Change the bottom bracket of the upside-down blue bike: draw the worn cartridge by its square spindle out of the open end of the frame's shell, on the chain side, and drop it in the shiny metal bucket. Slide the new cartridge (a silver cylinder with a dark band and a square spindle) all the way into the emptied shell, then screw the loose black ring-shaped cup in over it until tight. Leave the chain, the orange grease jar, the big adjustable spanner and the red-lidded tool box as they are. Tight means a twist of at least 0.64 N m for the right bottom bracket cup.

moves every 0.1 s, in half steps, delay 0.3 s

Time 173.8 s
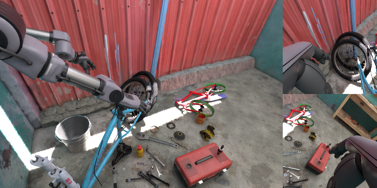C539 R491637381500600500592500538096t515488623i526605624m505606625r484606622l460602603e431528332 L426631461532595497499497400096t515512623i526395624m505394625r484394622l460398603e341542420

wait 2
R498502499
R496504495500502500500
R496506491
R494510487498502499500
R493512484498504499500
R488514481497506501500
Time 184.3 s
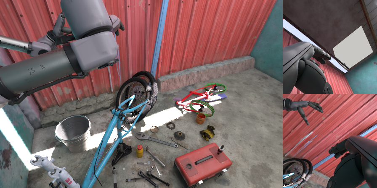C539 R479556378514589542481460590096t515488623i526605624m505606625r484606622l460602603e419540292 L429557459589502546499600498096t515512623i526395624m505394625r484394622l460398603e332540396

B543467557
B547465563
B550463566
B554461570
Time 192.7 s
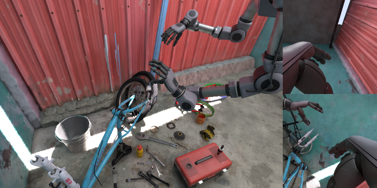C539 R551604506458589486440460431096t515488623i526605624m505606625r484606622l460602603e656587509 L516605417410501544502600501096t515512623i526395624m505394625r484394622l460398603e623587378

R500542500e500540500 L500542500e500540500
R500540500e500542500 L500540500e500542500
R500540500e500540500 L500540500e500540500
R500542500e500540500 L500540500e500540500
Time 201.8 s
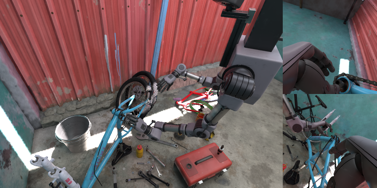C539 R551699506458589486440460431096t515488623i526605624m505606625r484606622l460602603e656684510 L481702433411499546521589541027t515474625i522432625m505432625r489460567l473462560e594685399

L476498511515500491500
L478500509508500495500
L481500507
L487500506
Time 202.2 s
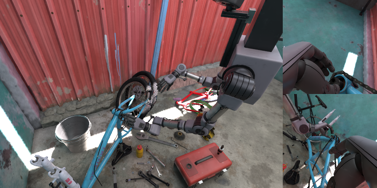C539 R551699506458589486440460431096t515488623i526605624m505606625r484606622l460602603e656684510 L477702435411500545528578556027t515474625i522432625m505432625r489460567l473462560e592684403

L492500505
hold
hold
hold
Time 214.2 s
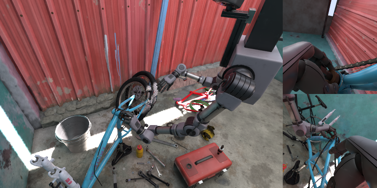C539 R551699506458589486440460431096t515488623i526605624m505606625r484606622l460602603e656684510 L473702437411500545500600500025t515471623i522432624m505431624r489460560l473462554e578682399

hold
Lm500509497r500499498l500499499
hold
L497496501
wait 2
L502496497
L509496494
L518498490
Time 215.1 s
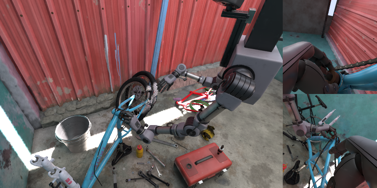C539 R551699506458589486440460431096t515488623i526605624m505606625r484606622l460602603e656684510 L473702437411500545500600500025t514471623i522432624m505431624r488458556l472460552e578682399

L525498487
L528498485
L528498485
L531498484
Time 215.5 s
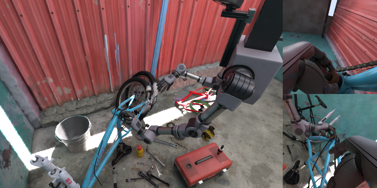C539 R551699506458589486440460431096t515488623i526605624m505606625r484606622l460602603e656684510 L477702435411500545500600500025t514471623i522432624m505431624r488458556l472460552e583684396

L536500480
L540500478
L541498481499500502500
L541494488488504504500
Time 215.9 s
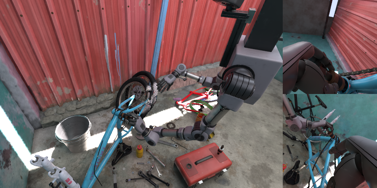C539 R551699506458589486440460431096t515488623i526605624m505606625r484606622l460602603e656684510 L484701432411500545500600500024t514471623i522432624m505431624r488458556l472460552e591686392

L539492494477506507500
L532490501470506510500t505475491r500499500l500499499
L526490507466508509500
L521488511466508509500
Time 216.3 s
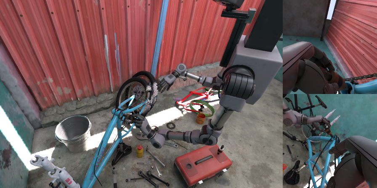C539 R551699506458589486440460431096t515488623i526605624m505606625r484606622l460602603e656684510 L493701429412503547498600491024t514471623i522432624m505431624r488458556l472460552e601687385

L521488511466508509500
L521488511465508511500
L522488509465508511500
L522488509466510509500t502476491
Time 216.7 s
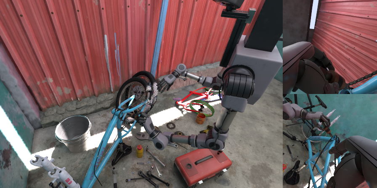C539 R551699506458589486440460431096t515488623i526605624m505606625r484606622l460602603e656684510 L498699431414509550492595469024t516471623i522432624m505431624r488457556l472460551e605687380

L521488511466510509500
L521488511466508509500
L523488512466508509500
L524488510466508509500
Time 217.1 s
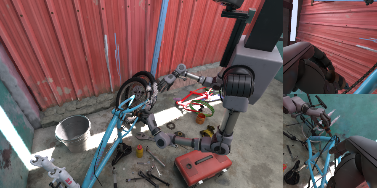C539 R551699506458589486440460431096t515488623i526605624m505606625r484606622l460602603e656684510 L503697434416518552482580443024t516471623i522432624m505431624r488457556l472460551e610685371

L521488511466510509500
L521488511466510509500
L521488511465508511500
L523488512466508509500
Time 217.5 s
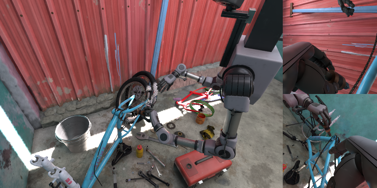C539 R551699506458589486440460431096t515488623i526605624m505606625r484606622l460602603e656684510 L509695436418526551473560425024t516470623i522432624m505431624r488457556l472460551e612684364

L523488512466510509500
L523488512464510508500
L522488514464508508500t501476491m500510496
L522488514466510509500
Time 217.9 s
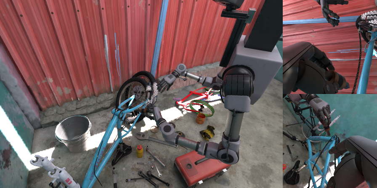C539 R551699506458589486440460431096t515488623i526605624m505606625r484606622l460602603e656684510 L514693439418533547465536414024t516470623i522432624m505431624r488457556l472460551e611681357

L522488514467510508500
L518490509472508506500
L511492505481506504500
L505496503
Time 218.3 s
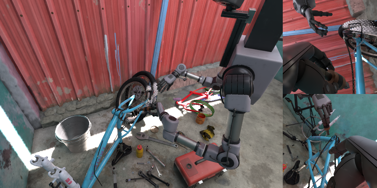C539 R551699506458589486440460431096t515488623i526605624m505606625r484606622l460602603e656684510 L519691441419540542458509410024t515470623i522432624m505430624r488457556l472460551e607679351

L501498503497502501500
hold
hold
hold
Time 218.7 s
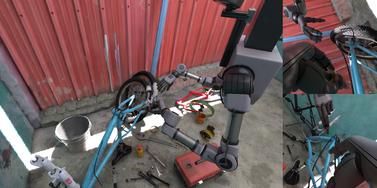C539 R551699506458589486440460431096t515488623i526605624m505606625r484606622l460602603e656684510 L520690442419542540456500410024t515470623i522432624m505430624r488457556l472460551e604678349

hold
L501500498
hold
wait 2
R500496500 L500496500
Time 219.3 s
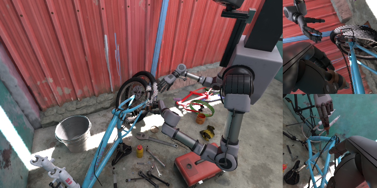C539 R551699506458589486440460431096t515488623i526605624m505606625r484606622l460602603e656684510 L520690442419542541455500411024t515470623i522432624m505430624r488457556l472460551e604678349

R500486500e500488500 L500486500e500488500
R499474502e500472500 L500472500e502472501
R497462501e498460499 L500460500e502460501
R498452499e499458502 L499450502e497456498
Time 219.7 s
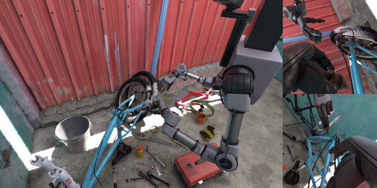C539 R551698506458589486440460431096t515488623i526605624m505606625r484606622l460602603e656683510 L520689442419542540455500411024t515470623i522432624m505430624r488457556l472460551e604677349

R500450500e499458502 L500448500e493456496
R500452500e501458503 L500450500e496458495
R500456500e499458502 L500456500e498458499
R500460500e500460500 L500460500e502460501
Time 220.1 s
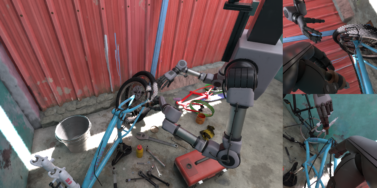C539 R551688506458589486440460431096t515488623i526605624m505606625r484606622l460602603e656674510 L520679442419542540455500411024t515470623i522432624m505430624r488457556l472460551e604668348

R500460500e500460500 L500460500e502460501
R500460500e500460500 L500460500e502460501
R500460500e500460500 L500458500e500460500
R500460500e500460500 L500458500e500460500
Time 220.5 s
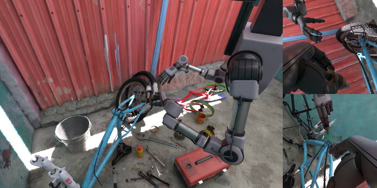C539 R551678506458589486440460431096t515488623i526605624m505606625r484606622l460602603e656665510 L520669442419542541455500411024t515470623i522432624m505430624r488457556l472460551e603659348

R500462500e500460500 L500460500e502460501
R497464501e500460500 L500462500e502460501
R498468499e499460497 L500466500t502477492i499510498m500512496e505460503
R500478500e502468497 L500478500e508470505
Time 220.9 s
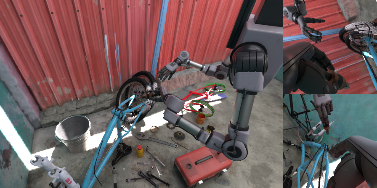C539 R551670506458589486440460431096t515488623i526605624m505606625r484606622l460602603e656656510 L520661442419542540455500411024t515470623i522432624m505430624r488457556l472460551e603650348

hold
hold
hold
hold
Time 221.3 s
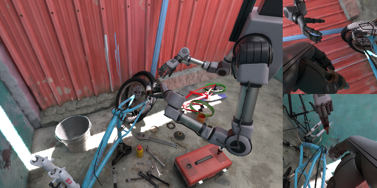C539 R551665506458589486440460431096t515488623i526605624m505606625r484606622l460602603e656649510 L520656442419542541455500411024t515470623i522431625m505430625r488457556l472460551e605644349

hold
B501501500
B504502500
B510503500
B516506499
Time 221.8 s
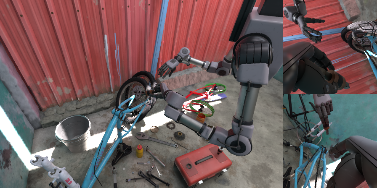C539 R551665506458589486440460431096t515488623i526605624m505606625r484606622l460602603e656649510 L520656442419542540455500411024t515470623i522431625m505430625r488457556l472460551e604644349

B522508499
B528510499
B534513500
B539515499
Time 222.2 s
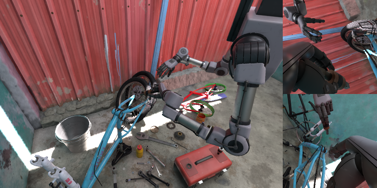C539 R546665506458589486440460431096t515488623i526605624m505606625r484606622l460602603e649649510 L515656443419542541455500411024t515470623i522431625m505430625r488457556l472460551e597644350

B544516499
B549518499
B553519499
Lt502478492i499511497m500513494 B556521499
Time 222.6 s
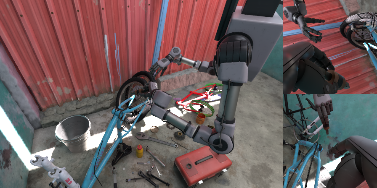C539 R529665508458589486439460431096t515488623i526605624m505606625r484606622l460602603e631649512 L499656445419542541455500411024t515470623i522431625m505430625r488457556l472460551e579644352

L496498500 B559522498
B562523498
B564523499
B565524499
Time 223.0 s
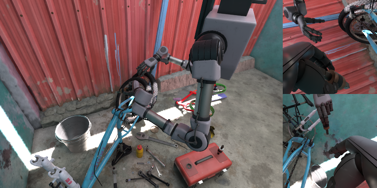C539 R504665511457589486439460431096t515488623i526605624m505606625r484606622l460602603e606649515 L473656448419542541455500411024t515470623i522431625m505430624r488457556l472460551e553644355

B567525498
B568525498
B568525498
B567524499
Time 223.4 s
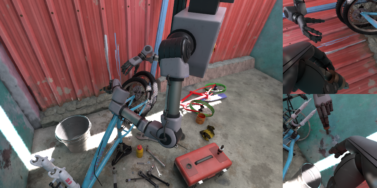C539 R474665515457589486439460431096t515488623i526605624m505606625r484606622l460602603e576649518 L443656452419542541454500411024t515470623i522432625m505430624r488457556l472460551e522644358

B565524499
B563523498
B562523498
B559522499
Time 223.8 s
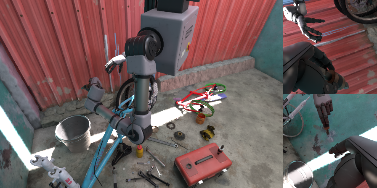C539 R442665520457589486439460432096t515488623i526605624m505606625r484606622l460602603e545649522 L411656456419542542454500411024t515470623i522432625m505430624r488457556l472460551e490644362

B556521499
B552519499
B547517499
B543516499
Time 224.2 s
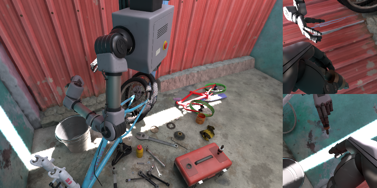C539 R415665523457589486438460432096t515488623i526605624m505606625r484606622l460602603e517649525 L383656460420542542453500412024t515470623i522432625m505430624r488457556l472460551e462644366

B538514499
B532511499
B527510499
B520507499
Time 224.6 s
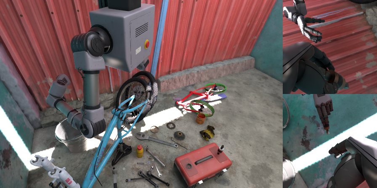C539 R396665526457589487438460432096t515488623i526605624m505606625r484606622l460602603e501649527 L364656463420542542453500412024t515470623i522432625m505430624r488457556l472460551e446644368

B514505500
B508503500
hold
hold
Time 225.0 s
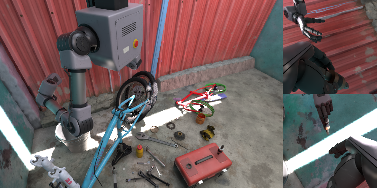C539 R382665528457589487438460432096t515488623i526605624m505606625r484606622l460602603e488649529 L350656465420542543453500412024t515470623i522432625m505430624r488457556l472460551e432644370

L506524499498500496500
L507550497495500490500
L508572498492500483500
L511582497490500482500
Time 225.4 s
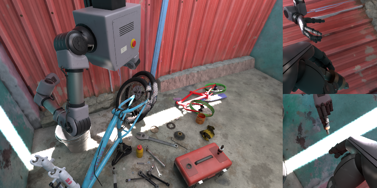C539 R382665528457589487438460432096t515488623i526605624m505606625r484606622l460602603e487649529 L350656465420542543453500412024t515470623i522432625m505430624r488457556l472460551e432644371

L514592497488500481500
L514592497489500479500
L512590496491500480500
L510590495490500482500
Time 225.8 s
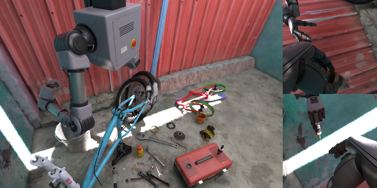C539 R381665528457589487438460432096t515488623i526605624m505606625r484606622l460602603e487649529 L352674465426555539453500412024t515470623i522432625m505430624r488457556l472460551e435647376

L512590496488500481500
L511590497489498479500
L511590497489498479500
L512592496489500479500
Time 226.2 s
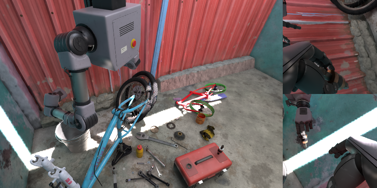C539 R381665528457589487438460432096t515488623i526605624m505606625r484606622l460602603e487649529 L355695463435568535453500412024t515470623i522432625m505430624r488457556l472460551e435649383

L512590496488500481500
L512590496488500481500
L511590497489500479500
L511590497489500479500
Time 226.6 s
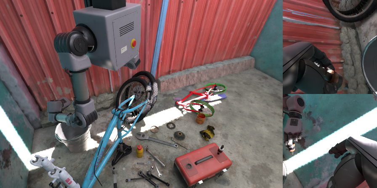C539 R381665528457589487438460432096t515488623i526605624m505606625r484606622l460602603e487649529 L358717463447580528453500412024t515470623i522432625m505430624r488457556l472460551e431651390

L508572498491500485500
L507548497493500489500
L504524498
L501506498
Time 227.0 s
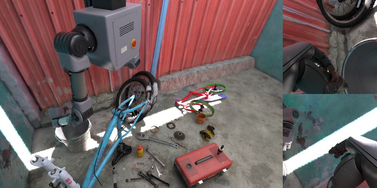C539 R381665528457589487438460432096t515488623i526605624m505606625r484606622l460602603e487649529 L361737462459589522453500412024t515470623i522432625m505430624r488457556l472460551e423652399

hold
hold
L500500500t501483494i500508498m500509496
Lt500494499i500503500m500503499
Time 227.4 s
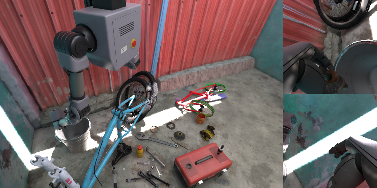C539 R381665528457589487438460432096t515488623i526605624m505606625r484606622l460602603e487649529 L362742461463591520453500412024t515470623i522432625m505430624r488457556l472460551e421652400

Lt500501500i500499500m500500501
Lm500499500
Li500499500
Lt500503500i500498500m500498500r500501502l500501501
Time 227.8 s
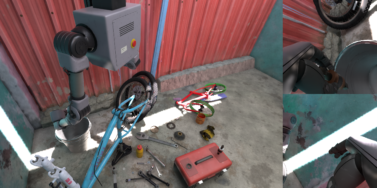C539 R381665528457589487438460432096t515488623i526605624m505606625r484606622l460602603e487649529 L362742461463591520453500412026t515471624i522431625m505430624r488457556l472460551e421652400

Lt500509501i501494501m500493501r500501505l500501504
Lt500513501i501490500m500490501r500503507
Lt500514500i501488500m500488500r500502507l500501505
Lt500513500i501488500m500488500r500501505l500501504
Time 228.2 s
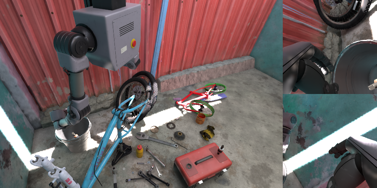C539 R381665528457589487438460432096t515488623i526605624m505606625r484606622l460602603e487649529 L362742461463591520453500412029t515473624i523429625m505428624r488458557l472460551e421652400

Lt500512500i501489500m500488500r500500503l500501504
Lt500510500i501491500m500491500l500501503
Li500495500m500495500r500500501
Li500499500m500499500
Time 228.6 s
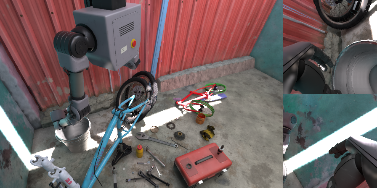C539 R381665528457589487438460432096t515488623i526605624m505606625r484606622l460602603e487649529 L362742461463591520453500412059t515489624i524415625m505414625r489460565l473461557e421652400

Lm500501500
Lm500502500
hold
hold
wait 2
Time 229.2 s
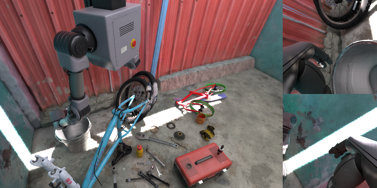C539 R381665528457589487438460432096t515488623i526605624m505606625r484606622l460602603e487649529 L362742461463591520453500412073t515497624i524409625m505409625r489460566l473462560e421652400

L497476505502498497500t500495500i500503500m500504500
L494448513504496493500t500494500i500505500m500505500
L492424516508494491500t500494500m500505500
L490410520512492489500t500496500i500505500m500505500
L490406520512492489500t500496500i500502500m500502500
L491400522513492487500t501491500i500504500m500504500r500500498l500500498
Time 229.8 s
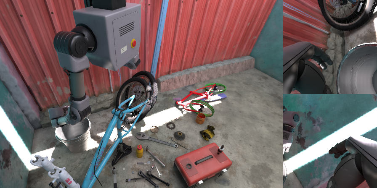C539 R381665528457589487438460432096t515488623i526605624m505606625r484606622l460602603e487649529 L361731464466591522456505410063t515492624i524413625m505413625r489460566l473462560e423652397

L491400522511494486500t501500500i500501500m500501500r500500501l500501500
L488402523511494486500t500502500i500501500m500501500r500500501l500500501
L488402523513492487500r500500501l500500501
L491402522513492487500
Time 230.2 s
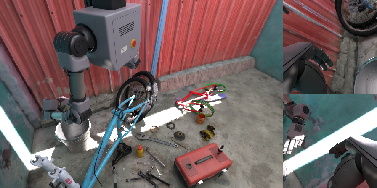C539 R381665528457589487438460432096t515488623i526605624m505606625r484606622l460602603e487649529 L359710469473592528462516409053t515485624i524417625m505417625r489460565l473462558e424651393

L491404522513492487500
L489402521513492487500
L489402521512492489500
L492408521510494488500
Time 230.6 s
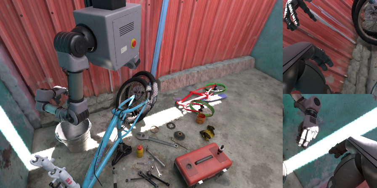C539 R381665528457589487438460432096t515488623i526605624m505606625r484606622l460602603e487649529 L357689474480592535470528409057t515489624i524417625m505417625r489460566l473462560e421650391

L494424517509494489500
L494446513507496493500
L497472508
L499492502
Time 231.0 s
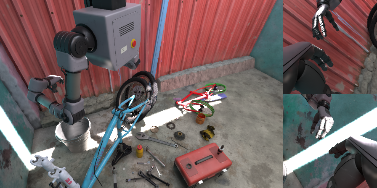C539 R381665528457589487438460432096t515488623i526605624m505606625r484606622l460602603e487649529 L356671478485590540477537410057t515489624i524417625m505417625r489460566l473462560e416650391

L500500500
hold
hold
hold
hold
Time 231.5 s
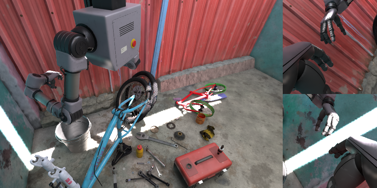C539 R381665528457589487438460432096t515488623i526605624m505606625r484606622l460602603e487649529 L355665479487590542479539410057t515489624i524417625m505417625r489460566l473462560e414649392

B496499499
B491499497
B486498496
B482497495
B478496493
B474495492
